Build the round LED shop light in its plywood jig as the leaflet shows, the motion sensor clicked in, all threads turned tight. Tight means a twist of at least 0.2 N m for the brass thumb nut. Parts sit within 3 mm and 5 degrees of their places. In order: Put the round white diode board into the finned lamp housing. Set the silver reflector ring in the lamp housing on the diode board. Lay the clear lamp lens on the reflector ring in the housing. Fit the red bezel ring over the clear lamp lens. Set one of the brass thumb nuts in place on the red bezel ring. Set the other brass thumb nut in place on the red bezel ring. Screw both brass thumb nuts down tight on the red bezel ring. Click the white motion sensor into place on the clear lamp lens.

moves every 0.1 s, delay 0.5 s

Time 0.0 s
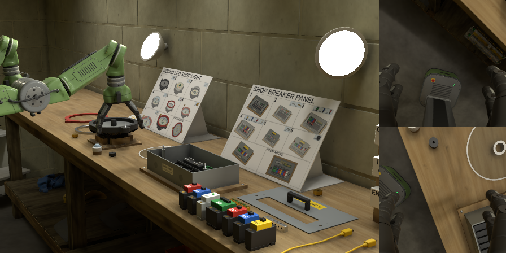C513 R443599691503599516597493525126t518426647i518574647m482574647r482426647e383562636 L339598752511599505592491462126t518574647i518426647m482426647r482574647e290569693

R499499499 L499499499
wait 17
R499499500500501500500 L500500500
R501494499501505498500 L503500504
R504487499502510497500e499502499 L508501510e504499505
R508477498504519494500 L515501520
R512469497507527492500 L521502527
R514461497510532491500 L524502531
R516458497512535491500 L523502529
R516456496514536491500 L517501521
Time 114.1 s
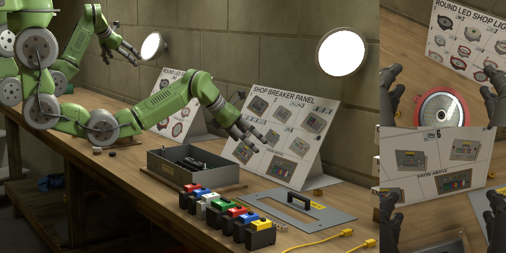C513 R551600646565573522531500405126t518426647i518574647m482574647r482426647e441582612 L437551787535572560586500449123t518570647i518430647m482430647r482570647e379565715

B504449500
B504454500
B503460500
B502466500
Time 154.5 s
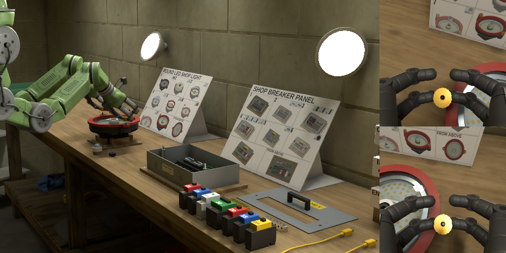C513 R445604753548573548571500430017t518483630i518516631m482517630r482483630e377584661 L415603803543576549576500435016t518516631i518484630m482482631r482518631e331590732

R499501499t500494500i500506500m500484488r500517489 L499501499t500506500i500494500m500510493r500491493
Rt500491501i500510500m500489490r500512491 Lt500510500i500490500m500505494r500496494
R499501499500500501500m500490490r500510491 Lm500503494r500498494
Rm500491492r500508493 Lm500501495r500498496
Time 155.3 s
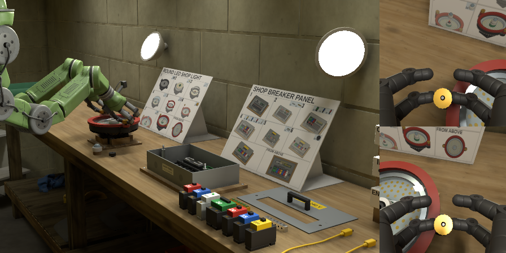C513 R445607754548573549571500430030t518476631i518523631m482518628r482483629e377585660 L415606803543576549576500435030t518523631i518478630m482482629r482519629e330591732

Rm500498499r500501499 Lm500495503r500503501
Rm500499500r500499500 Lm500495504r500504503
Rm500501501r500499501 Lm500496503r500504503
Rm500502501r500498502 Lr500503502
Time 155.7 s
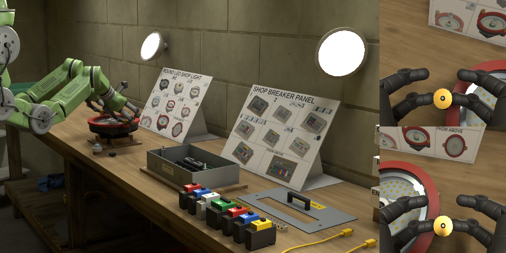C513 R445607754547574549571501430036t518474631i518526631m482518626r482482627e377585660 L415606803543576550576500435036t518526630i518474630m482480626r482520627e330591732

Rm500503502r500497502 Lr500502501
Rm500504502r500495502 Lm500499500
Rm500505502r500495502
Rm500504502
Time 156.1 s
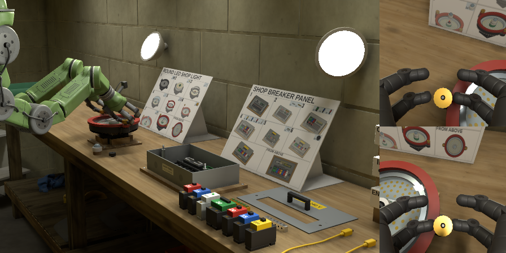C513 R445607753547574549571501430037t518473631i518526631m482519627r482480627e377585660 L415606803543576549576500435036t518526630i518474630m482476630r482524629e330591732

hold
hold
Rm500501500
hold
hold
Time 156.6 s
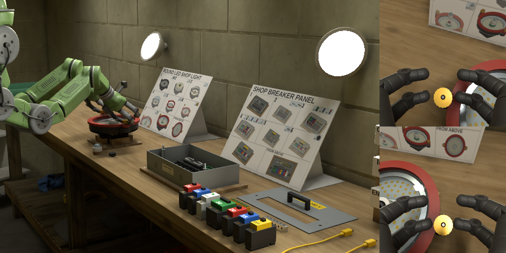C513 R445607753547573549571501430037t518473631i518526631m482523629r482477629e377585660 L415606803543576549576500435036t518526630i518474630m482474631r482526631e330591732

hold
R499497499 L500497499
R499495499 L500494499
R499490499499499499500 L499490499499498500500
R500487499497497498500t500503500i500497500m500497500r500503500 L499486498497495498500t500497500i500503500m500503500r500497500
R499486499492490494500t500506500i500495500m500495500r500505500 L499485498492487493500t500495500i500505500m500505500r500495500
R499488498487481491500i500495500m500495500 L499488498486478489500t500495500m500505500
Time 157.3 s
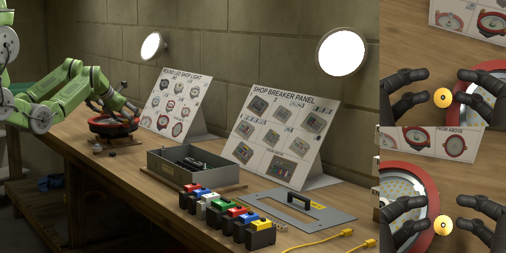C513 R445607753547574549571501430037t518473631i518526631m482526631r482474631e377585660 L415606803543576549576500435036t518526630i518474630m482474631r482526631e330591732

R498492498480471487500i500495500m500495500r500505500 L498493498479468485500i500505500m500505500r500495500
R499496497475464483500t500502500i500496500m500496500e508496511 L498496498475460481500t500498500m500504500e507495506
R498498498473460481500t500502500 L498499498474456480500t500498500e510494509
R498498498472457482500t500500499i500496499m500496499r500504499 L498498498474454481500t500500499i500503499m500504499r500497499
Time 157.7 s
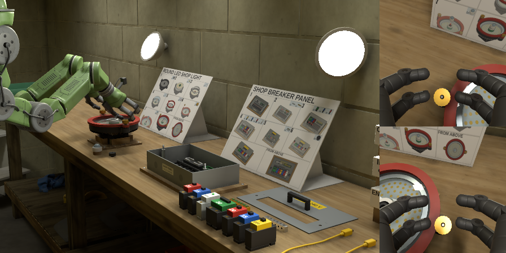C513 R445603753547574548574497433034t518475631i518525631m482525631r482475631e378584661 L415602803542576549579496439034t518525631i518475630m482475631r482525631e332590732

R498499498473456483500t500507496i500487494m500487494r500513494 L498498497474453482500t500493496i500513494m500514493r500486493
R498499497474455484500t500501499i500498499m500498499r500502499 L498499497475452483500t500499499i500503499m500503499r500497499
R497500497475454484500t500500501i500503501m500503501r500496501 L498500497476451484500t500500502i500497502m500496502r500503502
R498498498476454485500i500507503m500507503r500493503 L498500498478450485500
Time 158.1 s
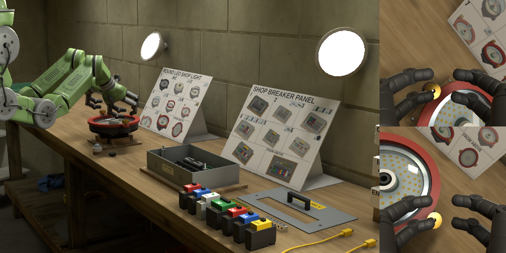C513 R444600753543578545589469468024t518479631i518520631m482520631r482480630e380581664 L414600803538581545592467480025t518521631i518480630m482480631r482520631e335587735

R498500498476453486500 L499500498479449486500t500501501m500495502
R499500498477452487500m500502501 L499501498479449487500
R499501498478451488500 L499501499480449488500
R499501499479450489500 L499501499481448489500
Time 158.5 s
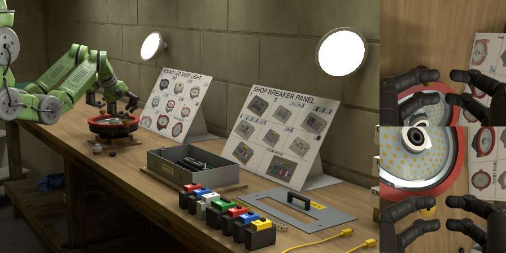C513 R444600752536585538571448548013t518483629i518513628m482513628r482487628e383579668 L413600802532587537562452562014t518517628i518487628m482488628r482512628e340585739

R499501499480450490500 L499501498482447490500
R499501498481450491500 L499501498482446491500
R499501498482449492500 L499501498483446493500
R499501498483448493500 L499501499485446494500
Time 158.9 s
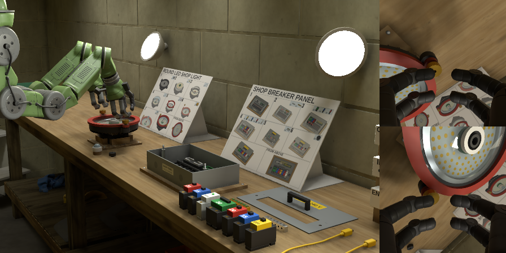C513 R443601751530590531510465593021t518481631i518518630m482518630r482482630e386576672 L413601801525592530492471596021t518519630i518482631m482482631r482518631e344583742

R499501498484447494500e510495510 L499501499487445495500e507489508
R499501498485447495500 L499501498487445496500e506486506
R499501498486447496500 L499501498488445497500
R498502498487447497500 L499501498489444498500
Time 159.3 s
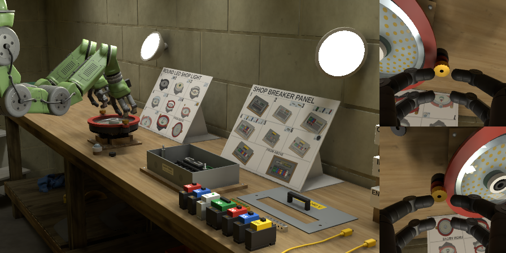C513 R442602751523594523440495580021t518481631i518518630m482518630r482482630e389573676 L412602801518596521424500565021t518519630i518481631m482481631r482518631e348582746

R499501499489446499500 L499501498490444499500
R499501499490446500500 L499501498491445500500
R499501498491446500500 L498501498493448502500
R499502497491447501500e509496511 L498500498494454502500
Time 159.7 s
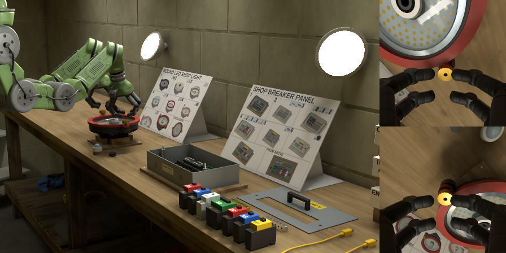C513 R442603751515598516402513515021t518481631i518518630m482518630r482482630e392571680 L412603800511599513401512490021t518519630i518481631m482481631r482518631e351577749

R499501498493451502500 L499500498496467502500
R499500498495457502500 L499500498498479501500
R499500498497469502500 L499499498499490500500
R499500498498481501500
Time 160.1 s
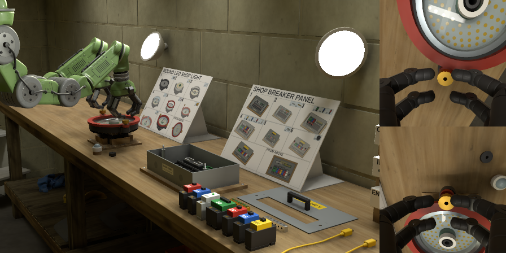C513 R442604750507599508420511440021t518481631i518518630m482518630r482482630e396567684 L412604800504600505439506421021t518519630i518481631m482481631r482518631e354574753

R499499498499491500500 Le499487499
hold
R499499498500500500500
hold
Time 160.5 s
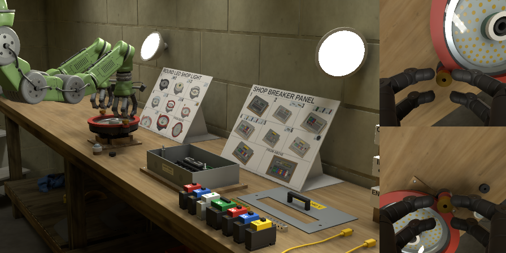C513 R441604750501600502469502405021t518481631i518518630m482518630r482482630e399566688 L411604800500600500476500403021t518519630i518481631m482481631r482518631e355570754

hold
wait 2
L499498498
hold
hold
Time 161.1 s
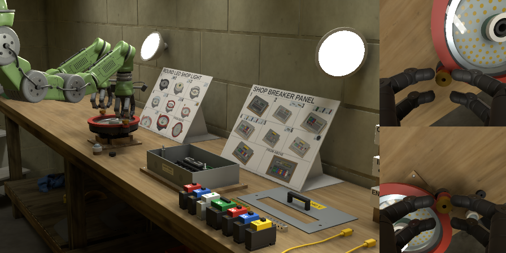C513 R441605750500600500487500401021t518481631i518518630m482518630r482482630e399565689 L411604800500600500479500402021t518519630i518481631m482481631r482518631e355570754

hold
R499500498 L499501498
R499502497 L499503497
R499504497 L499505497500500501500e501501499
R499506497 L499506498e501501499
R499508497 L499508498e500503499
R499510497t500504500i500497500m500497500r500502500 L499509498t500497501i500503500m500503500r500497500
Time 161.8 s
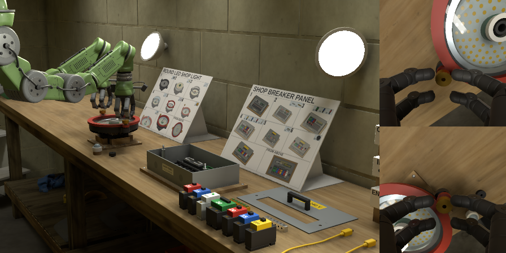C513 R441605750500600500487500401021t518481631i518518630m482518630r482482630e399565689 L411604799500600500479500402021t518519630i518481631m482481631r482518631e355570754

R500506498t500506500i500495500m500495500r500504500 L500505499t500494501i500505500m500505500r500495500
Rr500504500 L500502499t500495500i500505500m500505500r500495500
Rt500504500i500495500m500495500r500504500 Lt500496500i500505500m500505500r500495500
Rt500503500i500495500m500495500r500504500 Lt500497500i500505500m500505500r500495500
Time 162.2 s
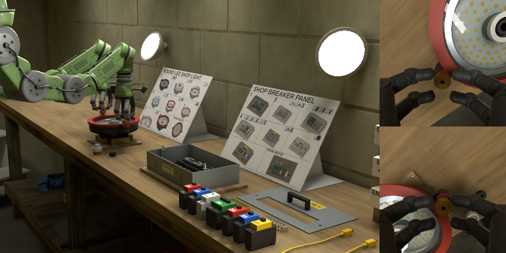C513 R441606750500600500487500401021t518481631i518518630m482518630r482482630e399566688 L411606799500600500479500402021t518519630i518481631m482481631r482518631e355570753

Rt500503500i500495500m500495500r500504500 Lt500497500i500505500m500505500r500495500
Rt500503500i500495500m500495500r500504500 Lt500496500i500505500m500505500r500495500
R499500499t500503500i500495500m500495500r500504500 Lt500496500i500505500m500505500r500495500
R499500499500504500500t500504500i500495500m500495500r500504500 L499499499500504500500t500496500i500501500m500505500r500495500
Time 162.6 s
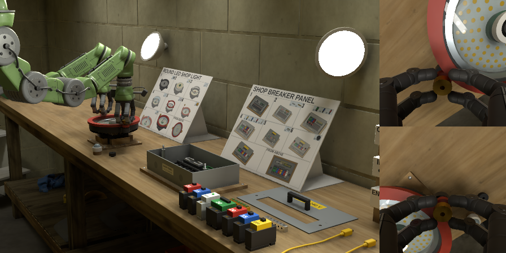C513 R441609749500600500487500401012t518486631i518514631m482515630r482485630e399568688 L411610799499600500479500402013t518514631i518485631m482485631r482515631e354572753

R499499498500525500500t500504500r500505500 L499499498500525500500t500496500
R499499498500547500500t500504500e501497500 L499500498501547500500t500495497i500509495m500508495r500491495e498490498
R499500498500559500500t500508493i500486490m500486490r500513491 L499500498501559500500t500486489i500524482m500522482r500477482
R499500499501557500500t500518485i500473477m500472477r500525479 L499499499500557500500t500479481i500534469m500532469r500468468
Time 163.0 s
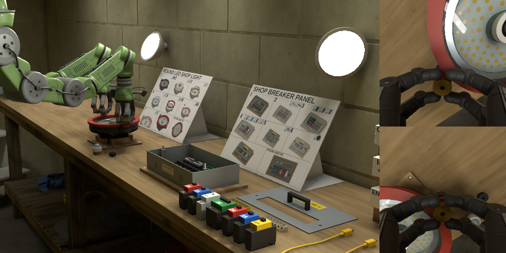C513 R441609749500600500487500401003t518490631i518509631m482509631r482489630e399568688 L411610799500600500479500402004t518510631i518491631m482491631r482509631e354572753

R499500498501537500500t500524477i500466464m500465464r500532467 L499499499500537500500t500478479i500534466m500533466r500467465
R499498498500514500500t500523480i500467467m500467467r500532469 L499498498500514500500i500533467r500467466
Rr500532468 Lm500533466
R500499499500500500500t500517487i500476479m500476479r500525480
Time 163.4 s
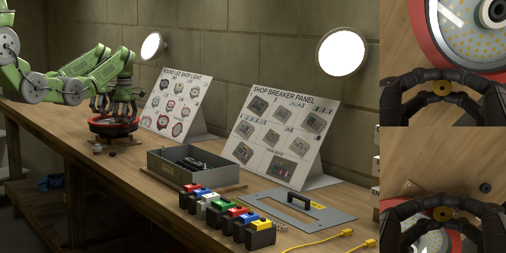C513 R441610749500600500454500411000t518493632i518506631m482507632r482493631e399568688 L411610799499600500447500415000t518505631i518492631m482494631r482506632e354570752

Rt500512492i500483487m500483487r500518488 Lt500479482i500532470m500532468r500468468
Rt500510493i500485489m500485489r500516489 Lt500482485i500529475m500529473r500471473
R499499498500504500500t500511491i500484487m500483487r500517487 L500499499500504500500i500530474m500529472r500471472
R499499499500525500500t500511492i500485488m500484488r500516488 L500499499500525500500i500529475m500528473r500472473
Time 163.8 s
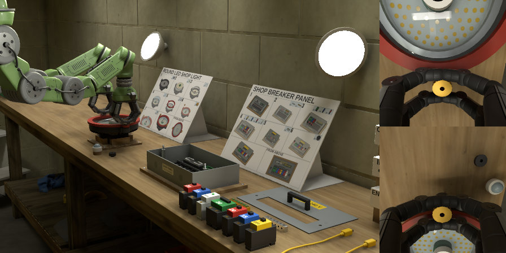C513 R441610749500600500415500448000t519496630i518503630m482503630r482494630e398566687 L411610799500600501411500455000t519504629i518495629m482496630r482504630e353568752

R500500499500547500500t500509494i500488491m500487491r500514491 L500499499500547499500t500482485i500528476m500528474r500472474
R500499499500559500500t500509493i500487490m500486490 L500499499500559499500t500483486i500528477m500527475r500473475
R500499499500561500500t500510493i500486489r500515490 L500499499500561500500t500481484i500530474m500529472r500471472
R500500499500561500500m500485489r500515489 L500499499500562500500
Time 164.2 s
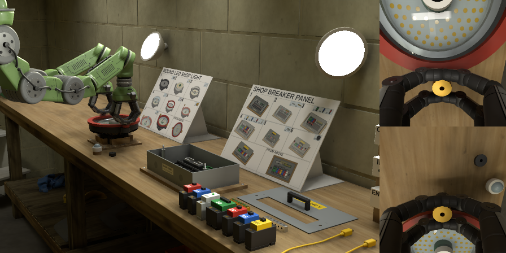C513 R441610749500600500415500448000t519496631i518503631m482504631r482495631e398566687 L411610799499600500411500455000t519504629i518495630m482496631r482504631e353568752

R500500499500561500500 L501499499500562500500i500529475m500529473
R500500498500562500500m500486489 L501499499500562500500t499482485r500472474
R501500498500562500500 L501499499501561500500r500471473
R501500498500562500500 L501499498501561500500t500481484
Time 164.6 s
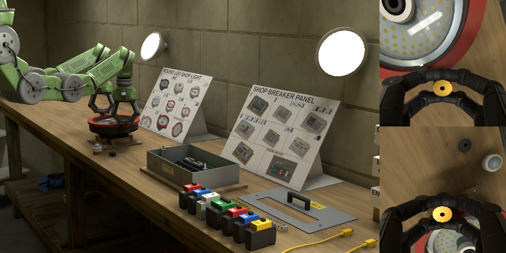C513 R441610749500600500400500490000t519496631i518503631m482504631r482495631e398564687 L411610799500600500400500498000t519504630i518495630m482496631r482504631e352566752

R501499498501561500500m500485489 L501499498500562500500t500484487i500524480m500525478r500475478
R501500498501561500500 L501499497500562500500t500485488i500523481m500524480r500476480
R501500498500561500500e501496501 L501499497500561500500t500486489i500522483m500522482r500478482e501495500
R501499497500562500500e502500502 L501500497500561500500i500522482m500523481r500477481e502500501
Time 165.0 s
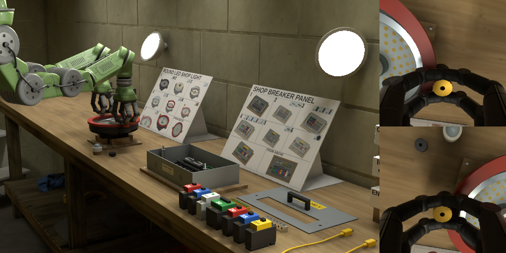C513 R441610749500600500438500578000t519496631i518503631m482504631r482495631e397559686 L411610799500600500445500583000t519504630i518495630m482496631r482504631e352561751

R500500497500562500500e502501501 L501499497500561500500e502502501
R500500497500562500500e501501502 L500499496500562500500
R500500497501561500500 L500500496500562500500i500522483r500478481e501501500
R500500497501561500500e501500500 L500500496500562500500i500523482e502504500
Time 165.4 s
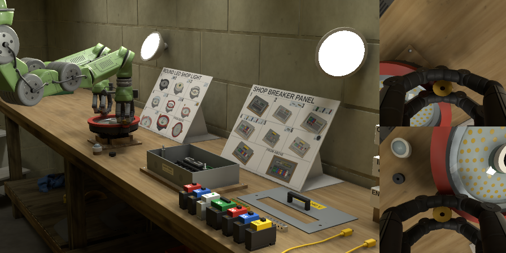C513 R441610749500600500521500598000t519496631i518503631m482504631r482495631e397554686 L411610799500600500530500595000t518504630i518496630m482496631r482504631e352557751

R500500497500562500500e501499501 L499500496500562500500t500485488i500524481m500524479r500477479e501505500
R500500497500562500500e501499502 L499499496500561500500t500486489i500522483m500522482r500478482e501501500
R499500497500561500500e501501501 L499500496500561500500i500521484m500521483r500479483e501501500
R499500498500561500500e501503501 L499500496500561500500r500479482e500499500
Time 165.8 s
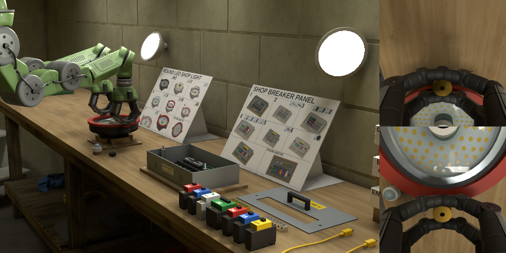C513 R441610749500600499589500545000t519496631i518503631m482504631r482495631e397554686 L411610799500600499593500537000t518504630i518496630m482496631r482504631e352556751

R499500498500558500500 L499499497500558500500t500487490
R499499498500537500500t500505495i500492493m500491493r500509493 L499499497500537500500t500492493i500515489m500515488r500486488
R499499498501514500500t500497498i500503497m500502497r500499497 L499499497500514500500t500502497i500501496m500501495r500499495
Rt500490500i500511499m500510499r500491499 Lt500509500i500492500m500491499r500509499
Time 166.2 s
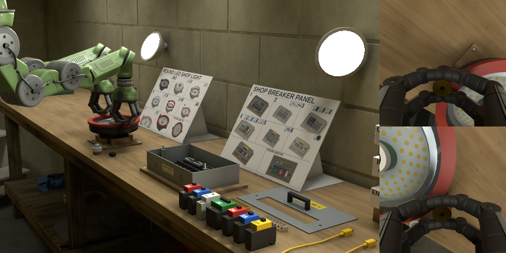C513 R441610749500600499591500459000t519496631i518503631m482504631r482495631e397554686 L411610799500600499587500451000t518504630i518496630m482496631r482504631e352557751

R499499498500500500500i500512500m500511500r500490500 Lt500509501i500491501m500490500r500510500
Rt500492502i500510502r500491502 Li500491502
Rr500495501 Li500493501m500494501r500505501
Rt500499500r500498501
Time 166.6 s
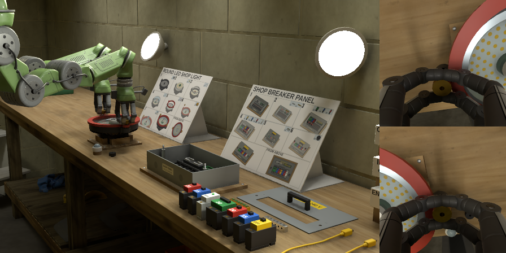C513 R441610749500600499541500409000t519496631i518503631m482504631r482495631e397553686 L411610799499600500533500406000t518504630i518495630m482496631r482504631e351556750

R500499499500496500500 L500500499500496500500i500499500m500499500
R500499499500475500500 L500500499500475500500i500501500
R500499498501453500500r500501500 L500499499500452500500
R499499498501441500500 L500498499500441500500
